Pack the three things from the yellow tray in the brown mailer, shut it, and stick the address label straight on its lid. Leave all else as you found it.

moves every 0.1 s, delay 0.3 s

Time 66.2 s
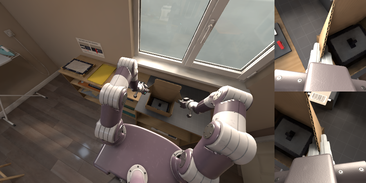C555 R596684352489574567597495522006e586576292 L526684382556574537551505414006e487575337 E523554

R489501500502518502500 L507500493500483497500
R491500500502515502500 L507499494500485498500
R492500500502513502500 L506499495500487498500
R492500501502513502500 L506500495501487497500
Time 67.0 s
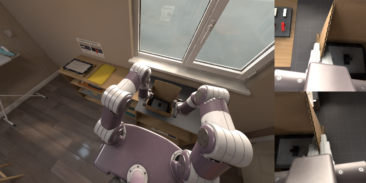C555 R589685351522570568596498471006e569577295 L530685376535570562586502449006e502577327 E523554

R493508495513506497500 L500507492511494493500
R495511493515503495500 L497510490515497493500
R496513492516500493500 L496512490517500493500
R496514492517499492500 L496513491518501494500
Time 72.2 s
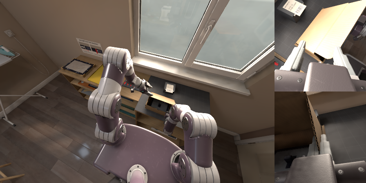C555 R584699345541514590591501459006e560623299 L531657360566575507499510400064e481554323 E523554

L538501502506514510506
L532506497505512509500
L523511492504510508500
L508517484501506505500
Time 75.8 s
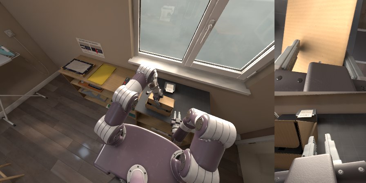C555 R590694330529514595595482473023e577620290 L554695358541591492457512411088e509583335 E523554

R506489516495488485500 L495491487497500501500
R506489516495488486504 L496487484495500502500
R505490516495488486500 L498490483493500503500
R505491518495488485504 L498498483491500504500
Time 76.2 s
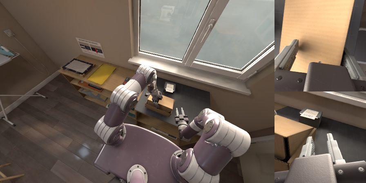C555 R594690337515516598591460493031e588613285 L553696355543590496457516411094e508583332 E523554

R504492520495488485500 L497508487491500504500
R503493522495488486504 L497514491492500504500
R502494524495488486500 L497515494493500503500
R501496526495488486505 L498514495493500503500
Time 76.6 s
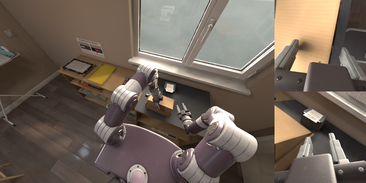C555 R597686345501522598580441512039e592606285 L552694349539591486457505410094e509579331 E523554

R499499528494488486500 L498513496494500502500
R497502532494488485506 L498511497496500502500
R495504537495488485500
R493507541495488486506 L498503498
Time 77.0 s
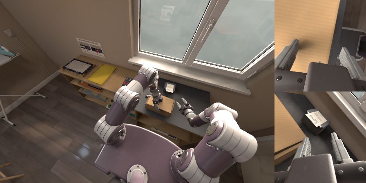C555 R598685355489530595563428530048e593601287 L551700347534591478457494410094e511584334 E523554

R492509543495488486500
R492509542495489486504
R494508536496491488500
R495505527497493491500
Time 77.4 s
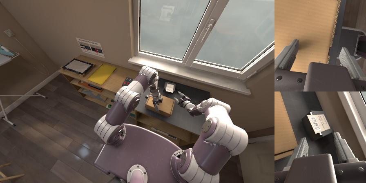C555 R596688372480541589539420545060e590602294 L551701347533591476457492410094e512587335 E523554

R496502514498496495500
R498500504
hold
hold
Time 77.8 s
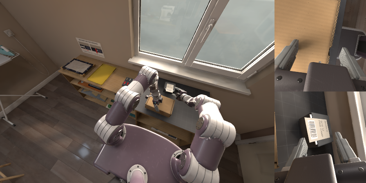C555 R595691386476549584519418554064e588607301 L551701347533591476457492410094e512587334 E523554

hold
hold
R498500499
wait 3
R500508505 L498491500499500500495
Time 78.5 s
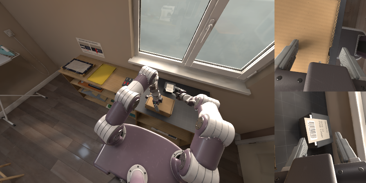C555 R594691387476550583519418554064e587607302 L551701347533591476457492410094e512587335 E523554

R501516510500499500500 L498480506499500499460
R500518513 L498478524501500497500
R499515514500499499500 L496482539502500496460
R497511514 L494487545502500495500
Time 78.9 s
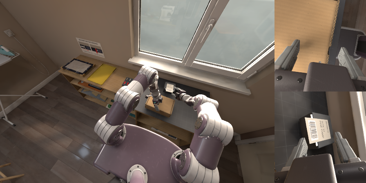C555 R594693388476550583519418554064e587609302 L551700347533591476457492410089e511586334 E523554

R496507512 L495488545502499495476
R496503507 L496490538502499496500
L497492527502500497500
R500498499501500500500 L498495514
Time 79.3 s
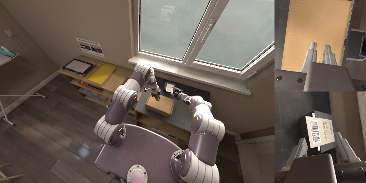C555 R594700393474550583517418555064e587619304 L550692361538590478456496410019e505584338 E523554

hold
hold
R499499499500500500460
R499499499500500500460
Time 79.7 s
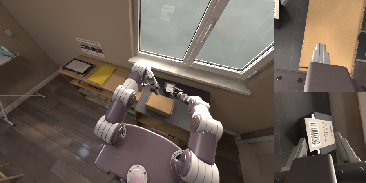C555 R594701395474550583517418555064e586621305 L549689373542588480457500410000e502588342 E523554

R499499499500500500460
R499499499500500500476
hold
hold
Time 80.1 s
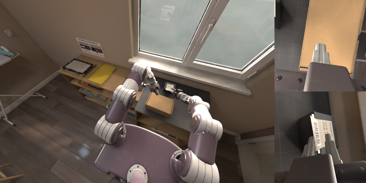C555 R594701395474550583518418554012e586622305 L549689373542588480457500410000e502588342 E523554

hold
hold
R501485502
R501470503502501499500
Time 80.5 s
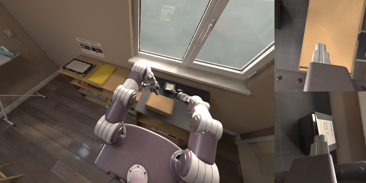C555 R593701395474550583518418555000e586622305 L549689373542588480457500410000e502588343 E523554

R500457502505501498500
R495451496507500498500
R485459483507501498500
R474475470506502498500
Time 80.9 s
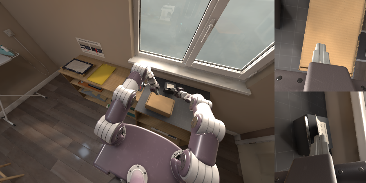C555 R594694396475549584517417553000e586616305 L549690373542588480457500410000e502588342 E523554

R467489462505503499500
R464498459504503499500
R464502458503503499500
R464502458502503499500
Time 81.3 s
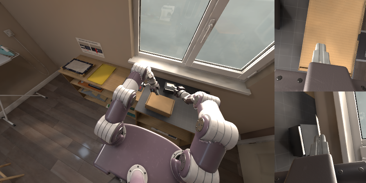C555 R588680390478542588516412546000e582600301 L549689373542588480457500410000e502588342 E523554

R463502458503503499500
R465502459503503499500
R471501465502502500500
R478500473502502500500
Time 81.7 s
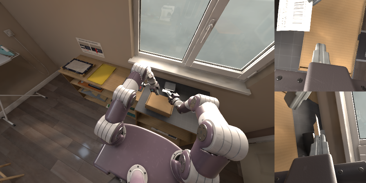C555 R572680371484538591516410541000e573593295 L549689373542588480457500410000e502588343 E523554

R487500485
hold
hold
hold
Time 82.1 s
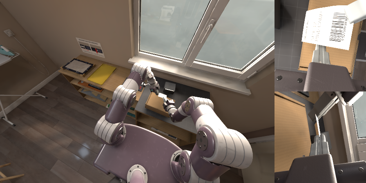C555 R561680359488536593517409537000e565592291 L549689373542588480457500410000e502588343 E523554

hold
hold
hold
R500499498
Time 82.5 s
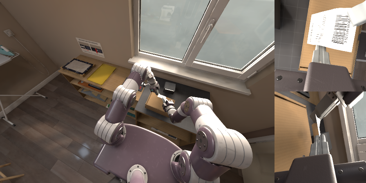C555 R560680358488535593517409537000e563592291 L549689373542588480457500410000e502588343 E523554

hold
R500499499
hold
hold
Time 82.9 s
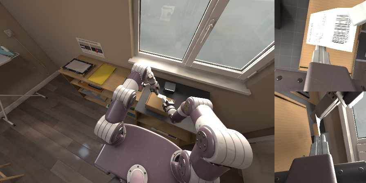C555 R560680358488535593517409537000e564592291 L549689373542588480457500410000e502588343 E523554

L495501501
L491502503
L489502504
L490501504
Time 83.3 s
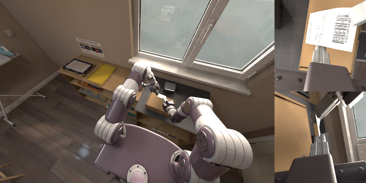C555 R560680358488535593517409537000e564592291 L549689373542588480457500410000e502588343 E523554

L494501502
hold
hold
hold
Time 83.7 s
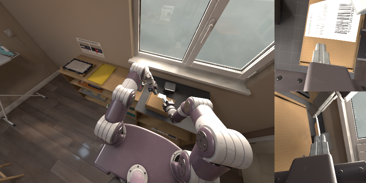C555 R560680358488535593517409537000e564592291 L545691375542588480457500410000e500589344 E523554

hold
R499509497500499500500
R498518494500498500500 L501499498
R496520489 L510503495
R494518485 L521507490
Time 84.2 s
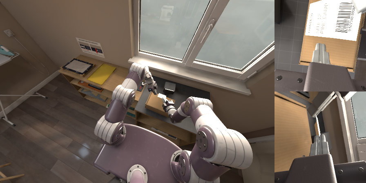C555 R560680358488535593517409537000e564592291 L544691375542588480457500410000e499589344 E523554

R494519485 L531510485
R495519487 L536512482
R497517490 L532511484
R498515493 L524510488
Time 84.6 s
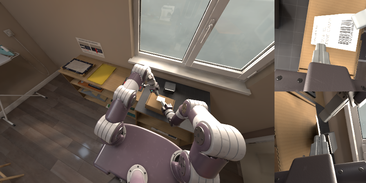C555 R558689353486535593517409537000e564599292 L551693373542588480457500410000e502590343 E523554

R498509497 L513513494
L504516497
L500511498
R499498499500500500517 L499502499
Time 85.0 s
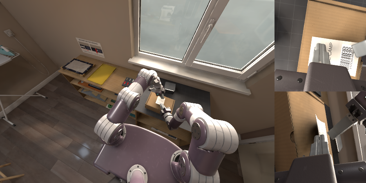C555 R557697350486535593517409537000e563607292 L563698367542589480456500410000e510596340 E523554

L499495498
R499499498500499500500 L498489496
L493490485
L487497474
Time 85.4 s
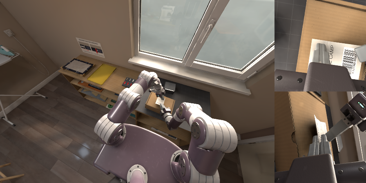C555 R557697350487535593517409537017e563608293 L563701367542588480457500410000e512600340 E523554

L489506478
L495512490
R500500500 L499509498
R500499499
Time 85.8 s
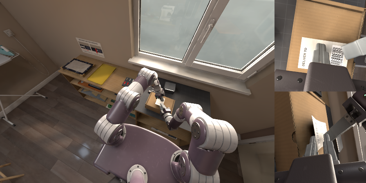C555 R557697350486535593516409537017e563608292 L560699360542588480457500410000e511593338 E523554

R501496490
R502492480
R502490474
R504488473500500500517
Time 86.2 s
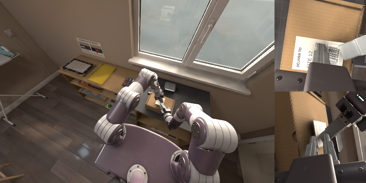C555 R557697349486535593516409537017e564608293 L560702359542588480457500410000e512594338 E523554

R513483474e520486493 L499495499
R523478474501500500529e534481493 L498489496e501495500
R531476475 L492490483
R534477475500500500523 L485498469
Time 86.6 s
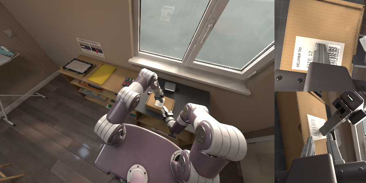C555 R559692339486536592516409538034e566604289 L560702360542588480457500410000e512594338 E523554

R535476475 L488505475
R534478476501500500513 L494512489
R529483482 L498510498
R522488488 L499502501
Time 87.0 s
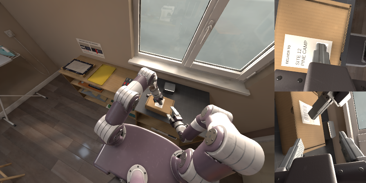C555 R571684328486536592517409538081e581597282 L555702351542588480457500410000e510590335 E523554

R512492494 L499491500
L496479500500500500519
R499498499 L484471502
L470469503500500500540
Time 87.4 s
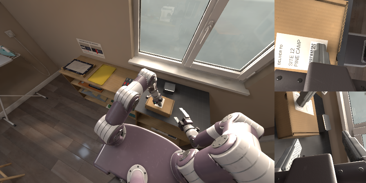C555 R582678321487535593517408537094e593590271 L555704351542588480456500410000e511592336 E523554

L461471504
L458475505500500500522
L457477505
L457478505499501501521
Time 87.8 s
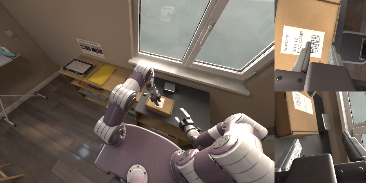C555 R583678320486535593517408537094e594589269 L549694351542588480457501410040e505582335 E523554

L457477506
L459478506500500501511
L466482504500500500500
L474487502
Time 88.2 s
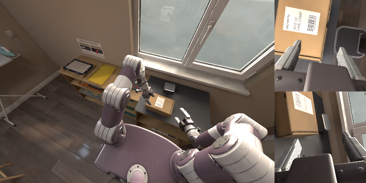C555 R583677320486535593517408537094e594589269 L529682354542588480456500410083e493571335 E523554

L486492501
L495497500
R500500499
hold
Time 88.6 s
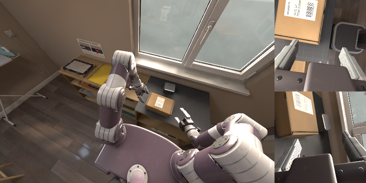C555 R583677320486535593517408537094e595589269 L517676356543588480457501410094e483565335 E523554

hold
hold
hold
hold
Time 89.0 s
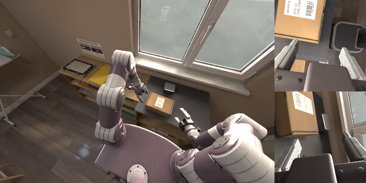C555 R583678320486535593517408537094e594589269 L516676356542588480456500410094e482564335 E523554

hold
hold
hold
hold
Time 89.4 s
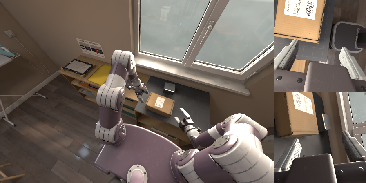C555 R583678320486535593517408537094e594589269 L516676356542588480456500410094e482564335 E523554

hold
hold
hold
hold
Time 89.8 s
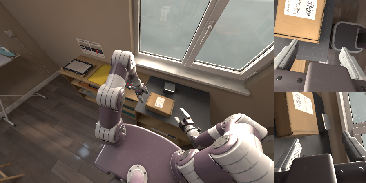C555 R583678320486535593517408537094e594589269 L516676356542588480456500410094e482564335 E523554

done
